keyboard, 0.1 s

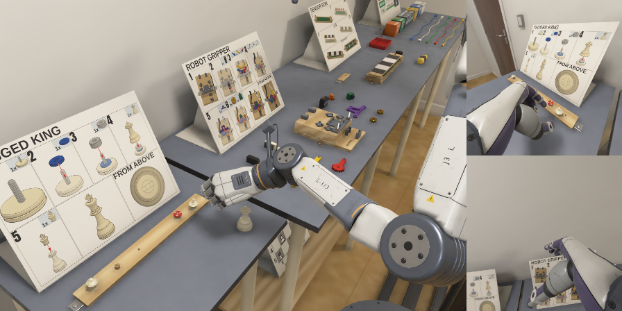R 131 228 1084, -68 66 -32, -53 -15 83, 96, tips 15 -12 123, 21 106 124, 4 106 125, -13 107 122, -28 104 102. L -23 618 743, -36 79 49, 90 14 42, 18, tips 15 -24 124, 15 -70 125, 6 -43 74, -10 -40 66, -21 -39 60. Camera 719, 2 57 82, 100 -3 0

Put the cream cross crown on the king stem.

L> a3 f6 i2 q4
